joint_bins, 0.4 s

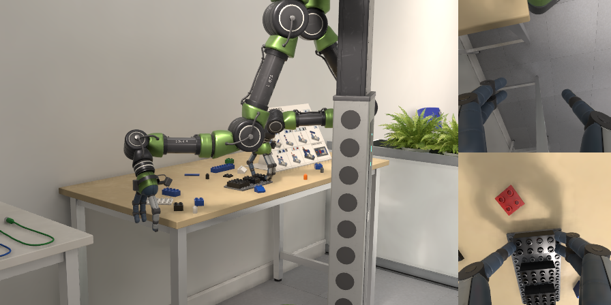R joints -17 -40 126 -28 -58 -131, 266 -208 808, -2 1 -100, -92 39 2, 57, tips 0 -37 144, 12 37 146, -12 37 146. L joints 31 14 79 -39 -104 -77, 427 509 802, 0 0 -100, -77 64 0, 88, tips 0 53 145, 12 -52 146, -12 -52 146. Torso joints 661. Base. Camera -321 2029 1310, 30 -94 -17, -95 -31 0

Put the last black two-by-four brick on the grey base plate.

127 127 133 129 124 127 128 128 107 132 128 147 131 128 147 131 128 128 128 128 128 128 179 128 128 128 128 128 128 128 128 128 128 128 128 128
